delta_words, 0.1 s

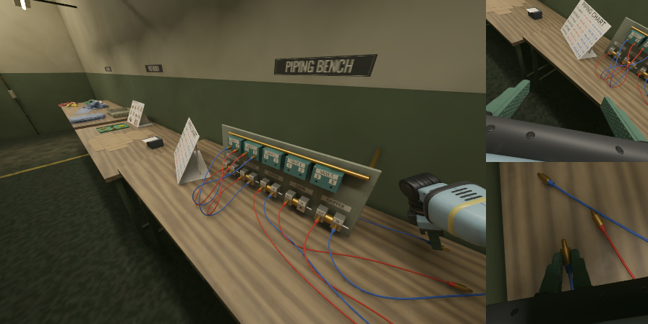R 625 488 326, 40 85 -33, -65 1 -76, 15. L -516 154 192, 9 55 83, 99 0 -11, 110. Base. Camera 1407, 0 49 87, 100 0 0

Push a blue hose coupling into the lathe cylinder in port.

R right 8 up 45 away 1 tipnear 3 ccw 7 tipright 4 close 15 L down 1 tipaway 0 B500500500
